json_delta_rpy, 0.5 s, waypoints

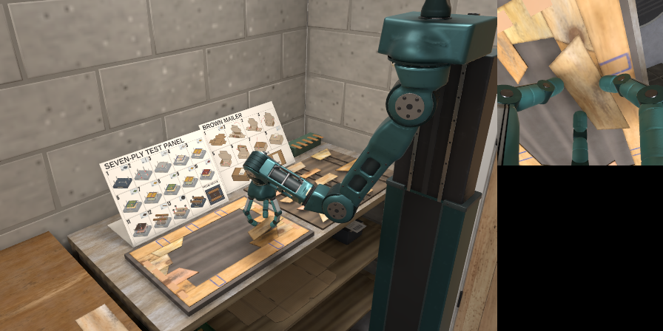R 161 -409 87, 0 4 -100, 80 59 2, 48, tips 0 -31 151, 30 17 153, -28 16 152. Base. Camera 1001 436 867, -61 -66 -44, -72 69 -3

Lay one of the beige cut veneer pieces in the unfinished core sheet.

{"arm": {"position": {"x": 106.2, "y": 0.3, "z": -21.4}, "rotation": {"roll": 1.1, "pitch": 0.1, "yaw": -7.8}, "grip": 0.22, "thumb": {"thumb_x": 0.0, "thumb_y": 1.8, "thumb_z": -0.2}, "index": {"index_x": -6.5, "index_y": -4.3, "index_z": -2.2}, "middle": {"middle_x": 3.6, "middle_y": -2.8, "middle_z": -1.5}}, "base": {"forward": 0.2, "left": 0.0, "turn_left": 0.0}}
